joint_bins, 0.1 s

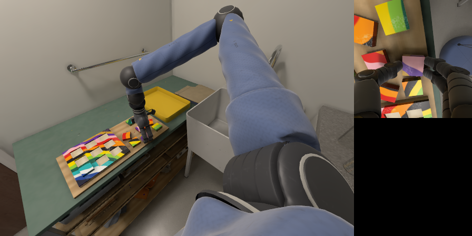R joints 117 46 -127 123 -67 6 -7, 634 -272 38, 0 0 -100, -98 18 0, 46, tips 0 -35 177, 15 34 178, -15 34 178. Torso joints 551. Head -42 40. Camera 119 -63 616, 57 -51 -65, -67 -74 0

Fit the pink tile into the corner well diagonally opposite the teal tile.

129 128 129 128 127 130 128 52 128 128 128 128 127 128 128 128 128 128 128 128
